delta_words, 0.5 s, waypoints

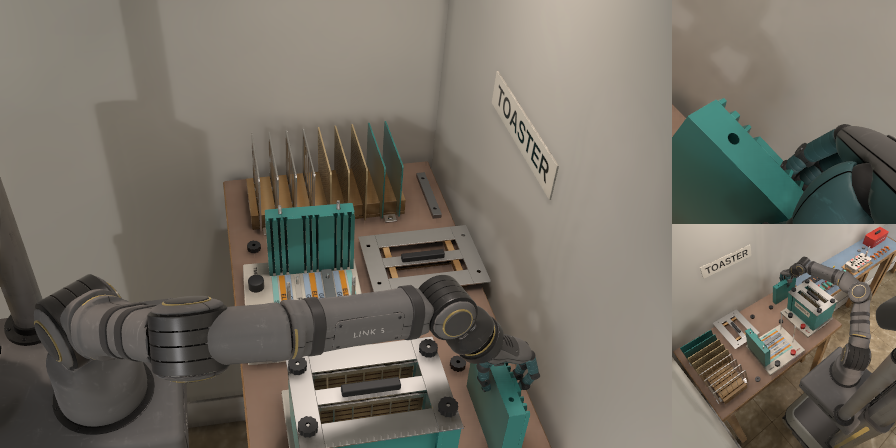R 240 900 700, 0 100 0, 99 0 17, 28, tips 12 17 105, 18 57 106, 3 57 106. Base. Camera 1009, 0 65 76, 100 0 0

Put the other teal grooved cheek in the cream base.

R up 11 close 18t502524493i499487496m501493497 B500500500
